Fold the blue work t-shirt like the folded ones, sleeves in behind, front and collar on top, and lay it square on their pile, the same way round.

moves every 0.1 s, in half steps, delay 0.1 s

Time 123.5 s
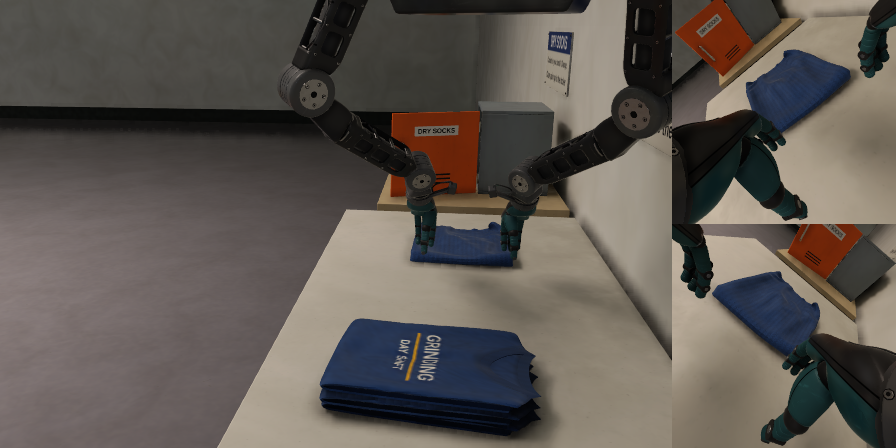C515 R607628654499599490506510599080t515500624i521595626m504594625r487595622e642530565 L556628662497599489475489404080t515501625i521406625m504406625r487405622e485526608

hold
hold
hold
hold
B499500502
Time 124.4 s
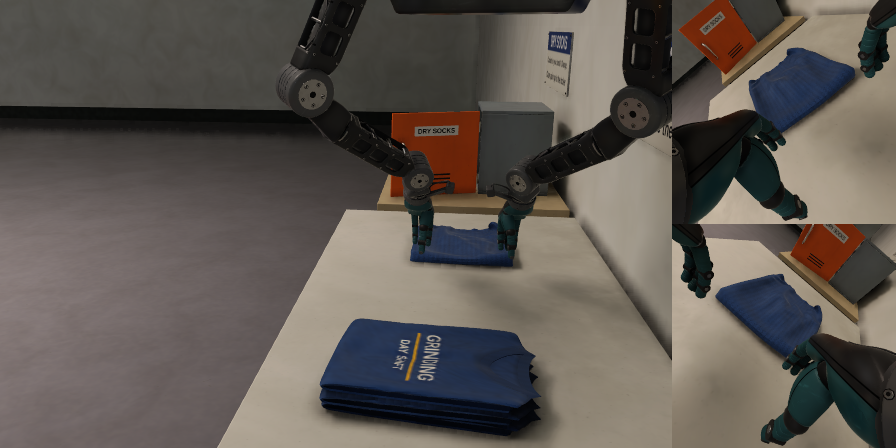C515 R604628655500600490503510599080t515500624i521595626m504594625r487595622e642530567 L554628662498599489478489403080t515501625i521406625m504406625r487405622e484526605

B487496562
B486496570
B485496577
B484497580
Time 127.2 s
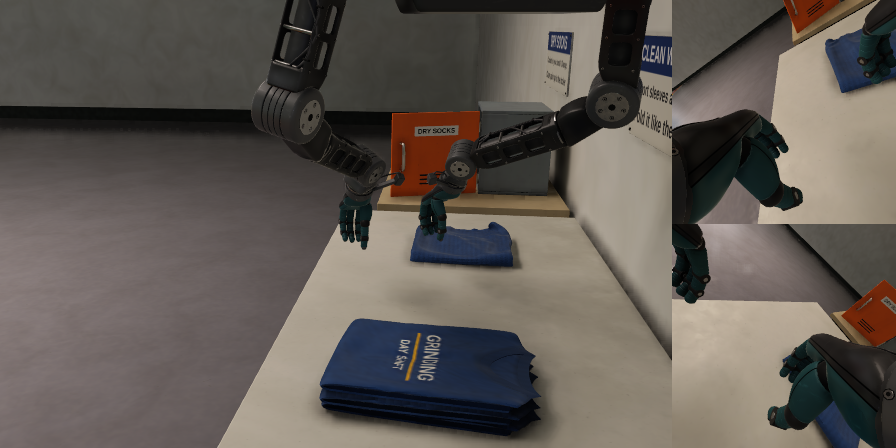C515 R562617661503600497464504593041t516521623i521577625m504578625r487581622e637529593 L515618646502600496522495403052t515487625i521421626m504420625r487420622e479530549

R559454548507520501500m500502501 L556452577508516500500t500501500i500499500
R559448548507520501500 L556448577508516500500t500504500i500497500m500499500
R561446544506522500500 L558446572506516500500
R562442540506522500500 L561442569506516500500
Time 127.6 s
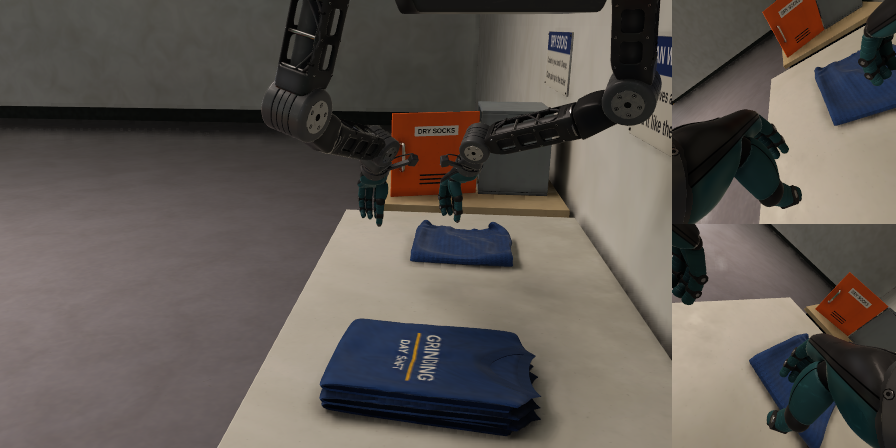C515 R574607671501600501478499598050t515514624i521579625m504580625r487581622e645528593 L527608662502600501511500401049t515486624i521421626m504421625r487420622e483531561

R564440538508520500500 L559438568508516500500
R562438534507520501500 L558436564508514500500
R562438531507520501500e541484499 L559436560507514501500
R561436527507520501500 L558436558506514500500
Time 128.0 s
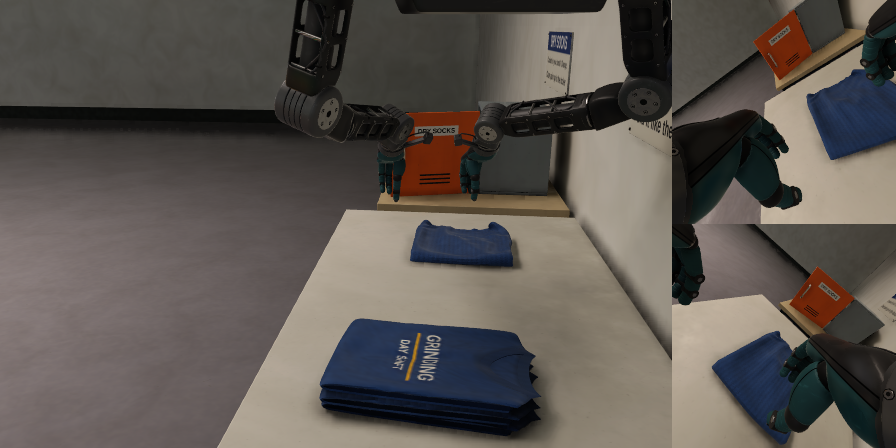C515 R587595678501600505493495600050t515514624i521579625m504580626r487581622e653526592 L539595675502600505501505400050t515486624i521421626m504421625r487420622e487531572

R561434524506520500500 L558436552506516500500
R503498500500500500500 L489520480499496499500
hold
hold
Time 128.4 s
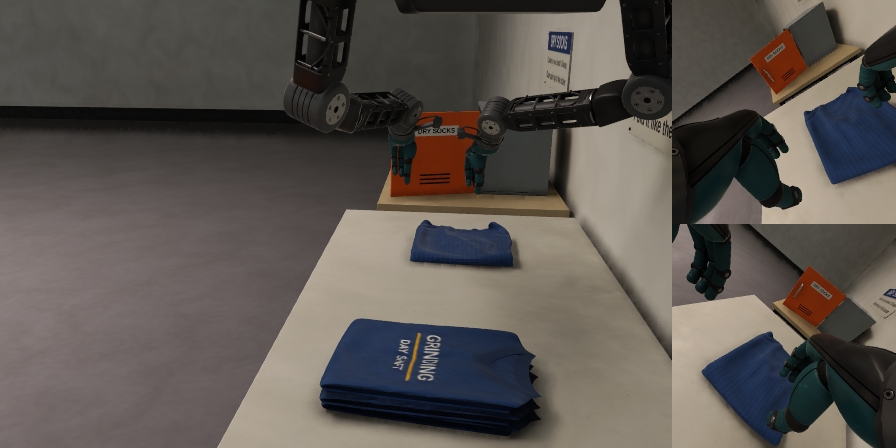C515 R588593680501600506495494600050t515514624i521579625m504580626r487581622e655525592 L541592679501600506498506400050t515486624i521421626m504421625r487420622e491529579

hold
hold
R504500501e492506491 L501502499
Re475518472
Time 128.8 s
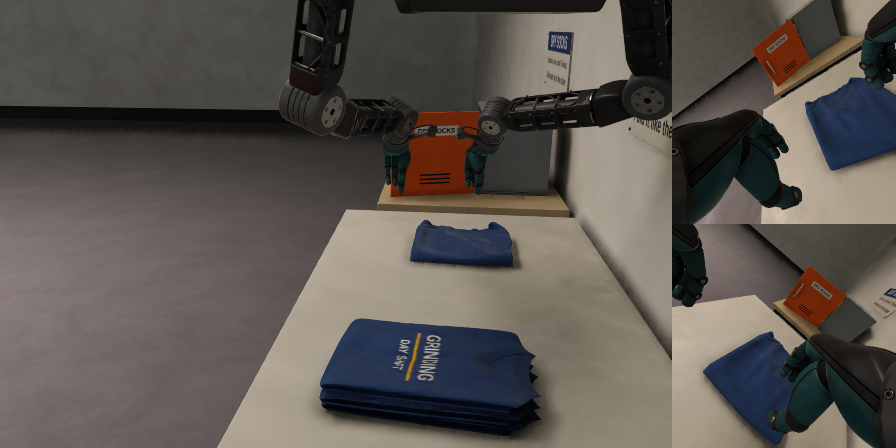C515 R588593679501600506495494600050t515514624i521579625m504580626r487581622e656525592 L541593678502600506499506400050t515486624i521421626m504421625r487420622e490530576

Re459528456
R496502499e449528449
Re444526449
Re439522450
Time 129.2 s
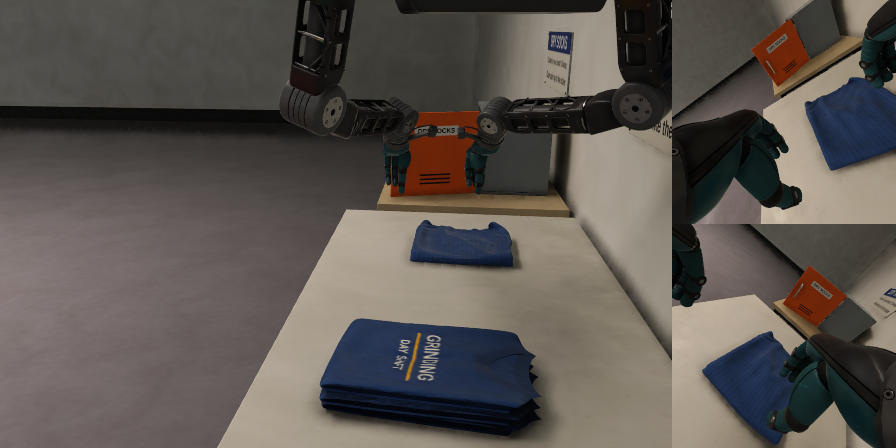C515 R588593680501600506495494600050t515514624i521579625m504580626r487581622e649529584 L541593678502600506499506400050t515486624i521421626m504421625r487420622e489530575

Re436520453
Re434516456
Re448510467
hold
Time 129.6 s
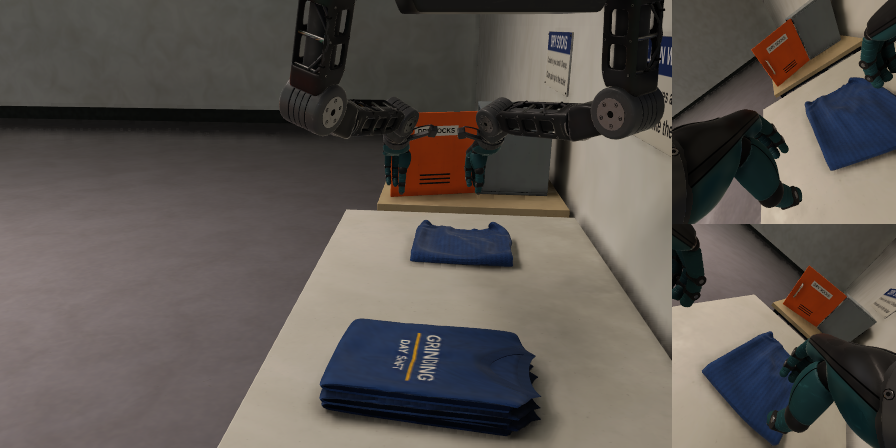C515 R588593680501600506495494600050t515514624i521579625m504580626r487581622e636533575 L541593678502600506499506400050t515486624i521421626m504421625r487420622e489530575

hold
hold
hold
R510492504501504499500e516498504 L508494509501502501500
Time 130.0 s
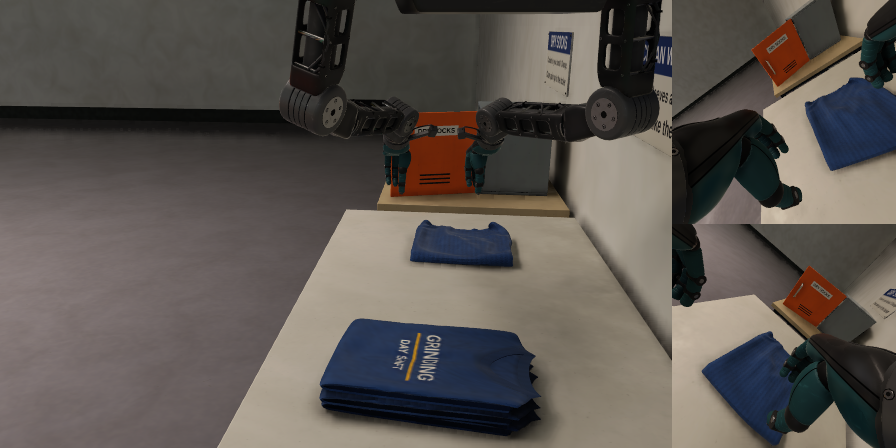C515 R588593680501600506495494600050t515514624i521579625m504580626r487581622e633534573 L541593678502600506499506400050t515486624i521421626m504421625r487420622e489530575

R521484507503508500500e531496511 L518486518501504501500
R532478513503510500500e541494513 L531476528503506500500
R535476513504510501500e531494506 L535474533504508499500
R540472514504512501500 L540472534506510500500
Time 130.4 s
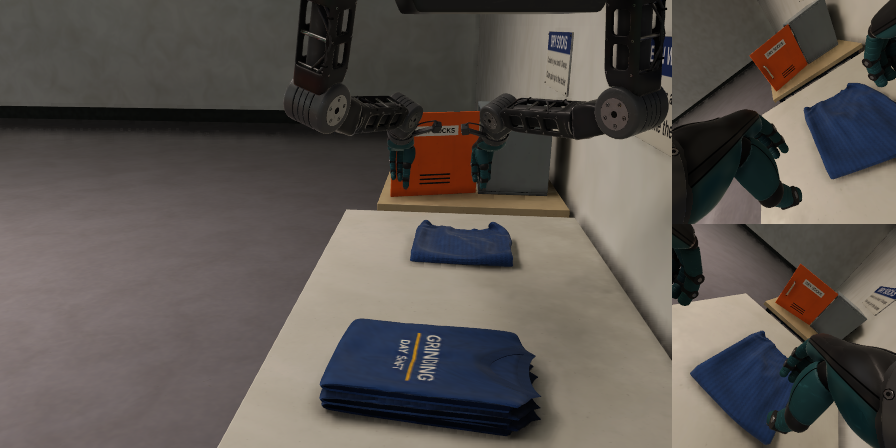C515 R593590681501600508500492600050t515514624i521579625m504580626r487581622e638533575 L545589682502600508496508400050t515486624i521421626m504421625r487420622e491530578

R542470514504512501500 L539472537504510501500
R544470516504514499500 L542470537504510501500
R544470516504514499500 L541470538504508501500
R540472514503512500500 L538470535504508499500
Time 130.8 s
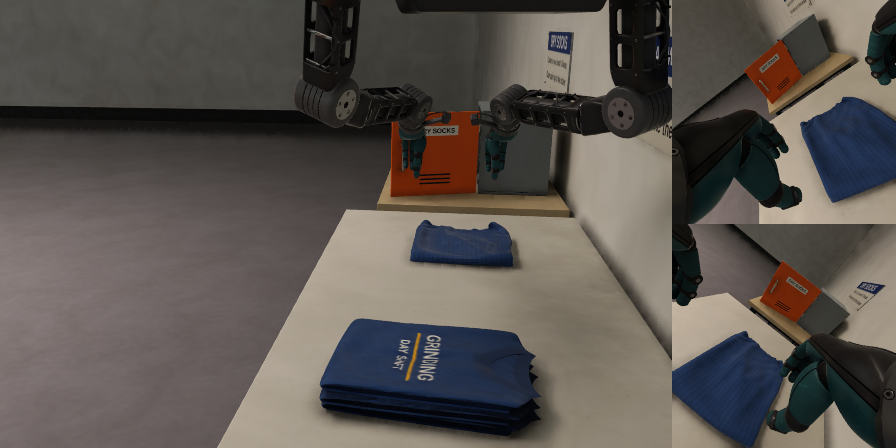C515 R601584685502599511509489599050t515514624i521579625m504580626r487581622e641532574 L553584689501599511488511401050t515486624i521421626m504421625r487420622e496528586

R540474514504510501500 L537472534504508499500
R532476513503510500500 L530478530503508500500
R527482510503508500500 L525482523503506500500
R516488507503506500500 L514488514
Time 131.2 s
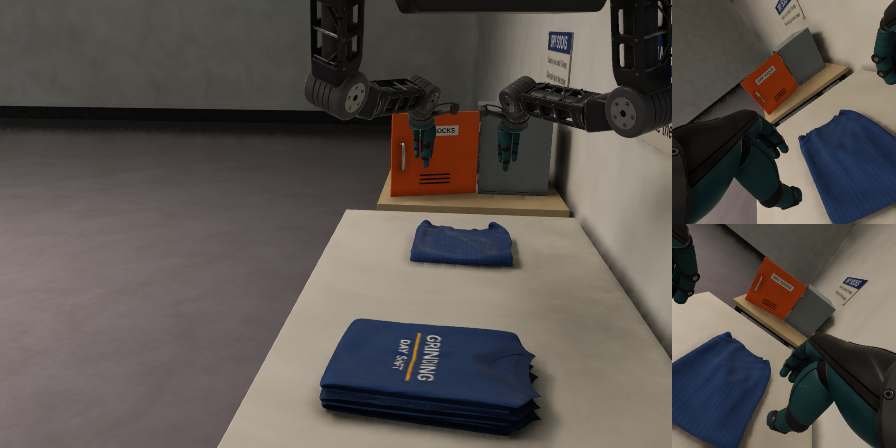C515 R609579687502599513517487598050t515514624i521579625m504580626r487581622e643532574 L560579696502599513483513402050t515486624i521421626m504421625r487420622e500525592

hold
hold
hold
hold
R500506500 L500506500
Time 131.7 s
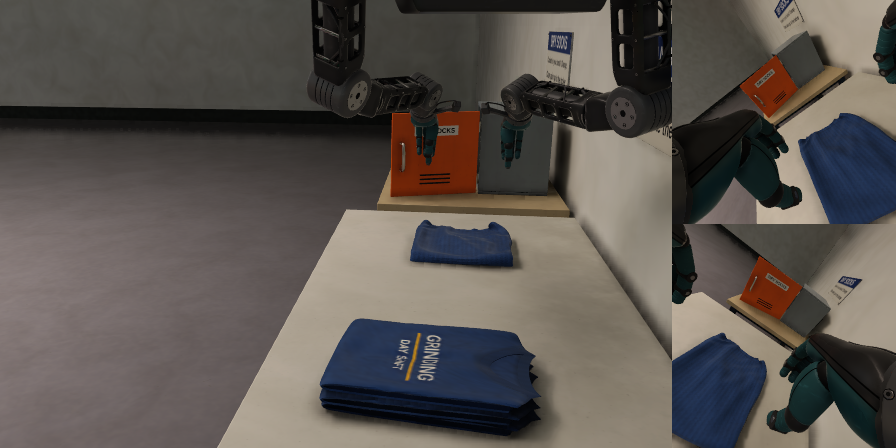C515 R610578688503599514518486597050t515514624i521579625m504580626r487581622e643532574 L561578697502599513483514402050t515486624i521421626m504421625r487420622e502524594

R500514500e506514503 L500514500e496512504
R500524500e506526503 L501526499e494526503
R500534500e503540503 L500536500e496538501
R500542500e499542501 L500542500e500542500
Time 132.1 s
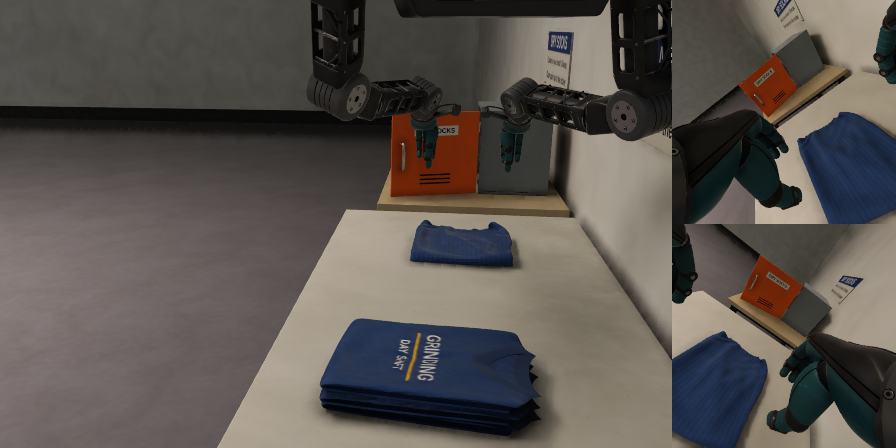C515 R610581688503599514518486597050t515514624i521579625m504580626r487581622e644534574 L561581697502599513483514402050t515486624i521421626m504421625r487420622e501526594

R500554500e497544500 L500552500e503544500
R500556500e497544500 L500554500e503544500
R499550499e500544500 L500550500e501544499
R500544500e500544500 L500544500e500544500
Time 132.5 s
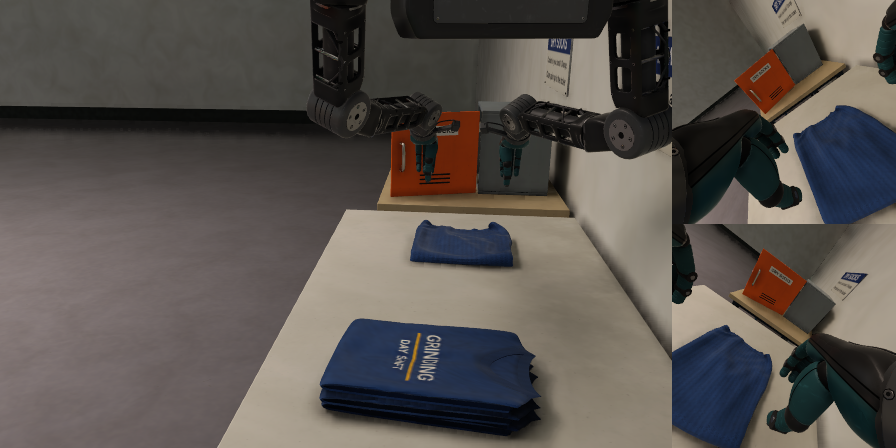C515 R610591688502599514518486597050t515514624i521579625m504580626r487581622e643543574 L561591697503599513483514402050t515486624i521421626m504421625r487420622e502535594

R500542500e500544500 L500542500e500544500
R500544500e500544500 L500544500e500544500
R500542500e500544500 L500542500e500544500
R500544500e500544500 L500544500e500544500
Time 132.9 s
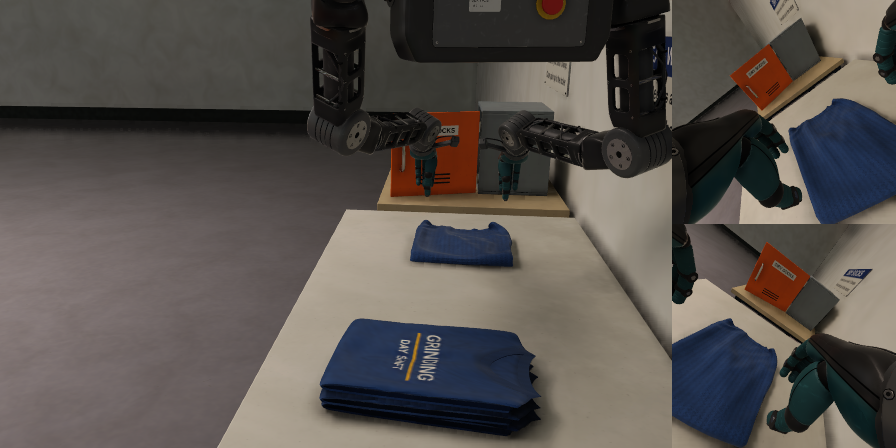C515 R610600688502599514518486597050t515514624i521579625m504580626r487581622e643552574 L561600697503599513483514402050t515486624i521421626m504421625r487420622e502544594

R500542500e500544500 L500542500e500544500
R500544500e500544500 L500546500e500544500
R500542500e500544500 L500542500e500544500
R500544500e500544500 L500544500e500544500
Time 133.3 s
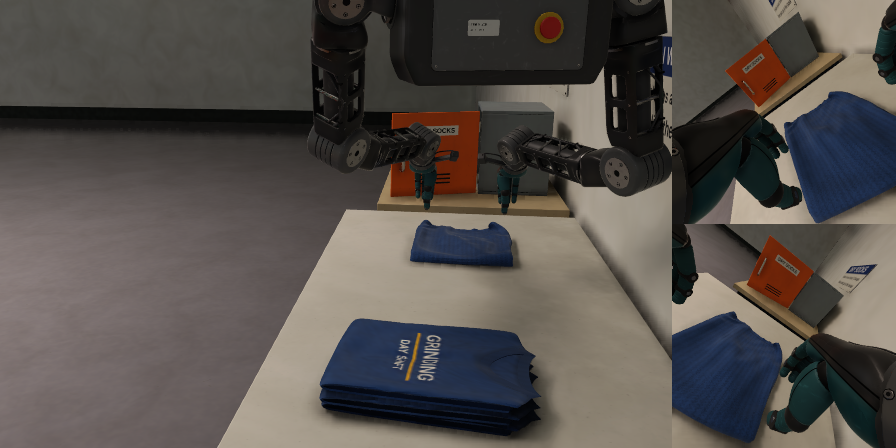C515 R610609688503599514518486597050t515514624i521579625m504580626r487581622e643561574 L561609697503599513483514402050t515486624i521421626m504421625r487420622e502553594

R500544500e500544500 L500544500e500544500
R500544500e500544500 L500546500e500544500
R500544500e500544500 L500542500e500544500
R500542500e500544500 L500540500e500544500
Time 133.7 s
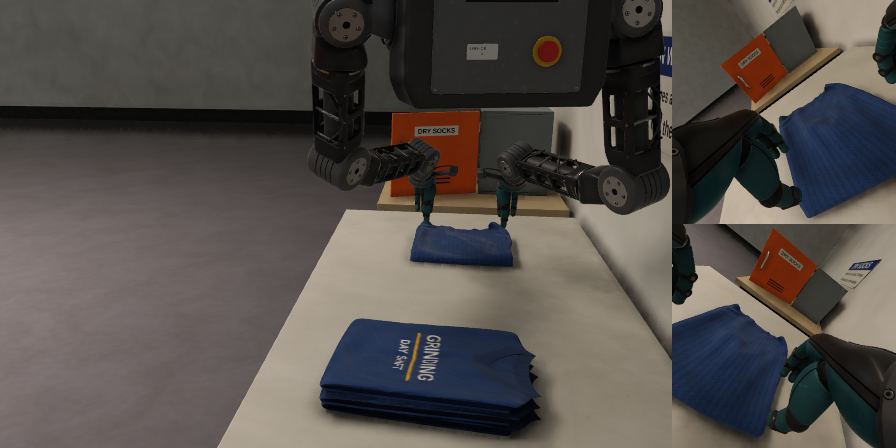C515 R610618688503599514518486597050t515514624i521579625m504580626r487581622e643570574 L561618697503599513483514402050t515486624i521421626m504421625r487420622e502562594

R500542500e500544500 L500542500e500544500
R500542500e500544500 L500544500e499544501
R500544500e500544500 L500544500e500544500
R500544500e500544500 L500544500e500544500
